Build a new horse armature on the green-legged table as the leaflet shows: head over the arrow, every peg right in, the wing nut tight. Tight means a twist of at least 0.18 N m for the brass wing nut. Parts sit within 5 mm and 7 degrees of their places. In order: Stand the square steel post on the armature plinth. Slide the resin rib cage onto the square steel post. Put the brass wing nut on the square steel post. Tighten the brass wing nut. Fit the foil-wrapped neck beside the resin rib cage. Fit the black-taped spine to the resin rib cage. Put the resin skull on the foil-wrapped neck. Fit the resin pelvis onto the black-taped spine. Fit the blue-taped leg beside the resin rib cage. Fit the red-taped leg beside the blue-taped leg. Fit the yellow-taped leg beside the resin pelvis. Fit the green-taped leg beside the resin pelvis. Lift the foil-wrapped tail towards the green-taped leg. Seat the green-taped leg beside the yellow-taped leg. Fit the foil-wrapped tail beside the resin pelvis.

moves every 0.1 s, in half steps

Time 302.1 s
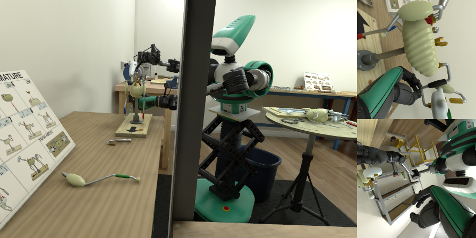C516 R463499575497461408590540480018t515530624i524564625m507563625r490540566l479539559e494519690 L445552542424475561565463566001t514461624i524446625m506445625r490457556l478458551e563523493

L500512500
L501512499
L501510499
L501510499
hold
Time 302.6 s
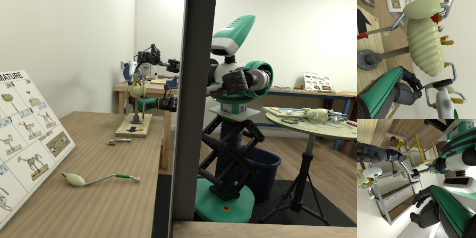C516 R463499575497461408590540480018t515530624i524564625m507563625r490540566l479539559e494519690 L445555542424475561565463566001t514461624i524446625m506445625r490457556l478458551e563524493

hold
Lt503488496i498507497
hold
hold
hold
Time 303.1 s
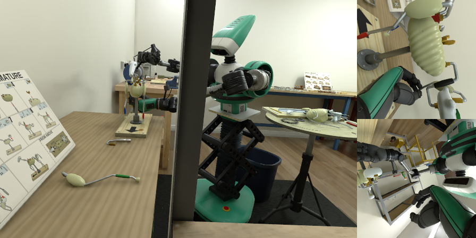C516 R463499575497461408590540480018t515530624i524564625m507563625r490540566l479539559e494519690 L445555542424475561565463566001t515461624i524446625m506445625r490457556l478458551e563525493

hold
L500504500
L500506500
L500510500499502499500
L500512500
L500514500
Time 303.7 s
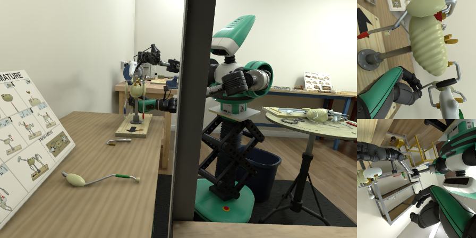C516 R463499575497461408590540480018t515530624i524564625m507563625r490540566l479539559e494519690 L445556542425476561566463566001t515461624i524446625m506445625r490457556l478458551e563525493

L500514500
L500510500
L500508500
L500504500500502500500
hold
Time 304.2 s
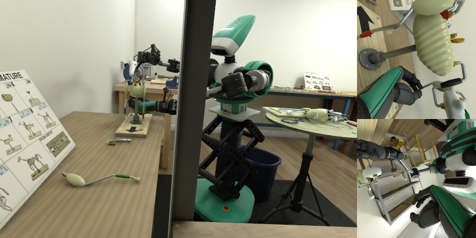C516 R463499575497461408590540480018t515530624i524564625m507563625r490540566l479539559e494519690 L445558542425476562566463565001t515461624i524446625m506445625r490457556l478458551e563527494

hold
hold
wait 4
R497502494502504496500t500495500i500505500m500506500 Lt501493498i499504499m500503499
R495500488500506492500t500491500i500508500m500509500 Lt500499500i500501500m500501500
R494496478501510483500 Lt500501500i500499500m500499500
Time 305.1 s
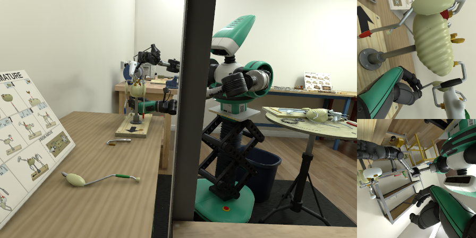C516 R462499574494461408590537478026t515526624i524568625m507568625r490540566l479539559e494519690 L445558542425476562566463565002t515462625i524446625m506444625r490457556l478458551e563527494

R490494468501514477500 Lt500501500i500498500m500498500
R487492461502516472500 L500502497t500502500i500498500m500497500
R485490457502518469500 Lt500502500i500497500m500497500
R485488457500520467500e491490490 L501502499t500508500i500492500m500492500r500501502l500501501
R487488455500520467500e489488488 L504502499i500492500m500494500r500502506l501502505
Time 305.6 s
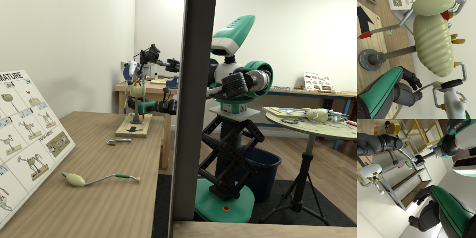C516 R458496565472466410593515466036t515521624i524572626m507572625r490540566l479539559e492518687 L445558542425476562566463565011t515466625i524442625m506440625r490457556l478458551e563527493

R486486454500520467500e489488485 L513504496m500495500r500502504l500501504
R484488452502520466500 L525506491r500503504l501502504
R486484451502520466500 L542500484500502500500r500502504l501502503
R487486453502520466500 L561500478499504496500l501501504e550478463
R487484453500520467500 L578492473496510493500e568464456
